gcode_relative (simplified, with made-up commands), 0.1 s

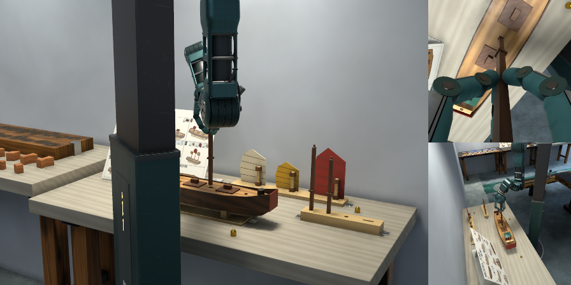R 174 246 1012, 1 0 -100, -82 -57 -1, 6, tips 0 -9 152, 11 6 153, -10 6 153. Base. Camera -514 -1277 1377, 41 88 -24, 91 -42 0

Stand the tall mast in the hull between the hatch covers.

G91 G1 X0.4 Y-0.1 Z-3.0 A0.0 B0.0 C0.0 S0.0
